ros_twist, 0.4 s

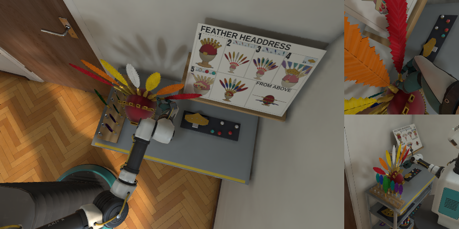R 581 -527 246, 68 60 -42, 31 -75 -58, 10, tips 15 29 124, 15 64 126, 7 44 69, -10 42 61, -22 40 56. Base. Camera 245 -603 1171, 28 2 -96, 12 -99 1

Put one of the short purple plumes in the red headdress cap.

twist: {linear: {x: -0.072, y: -0.034, z: 0.029}, angular: {x: -0.03, y: 0.04, z: 0.02}}
gripper: {position: 0.010}
thumb: {thumb_x: 0.000, thumb_y: 0.000, thumb_z: 0.000}
index: {index_x: 0.000, index_y: 0.000, index_z: 0.000}
middle: {middle_x: -0.002, middle_y: 0.003, middle_z: 0.008}
ring: {ring_x: 0.000, ring_y: -0.004, ring_z: 0.012}
little: {little_x: 0.000, little_y: 0.000, little_z: 0.009}
cmd_vel: {linear: {x: 0.000, y: 0.000}, angular: {z: 0.000}}
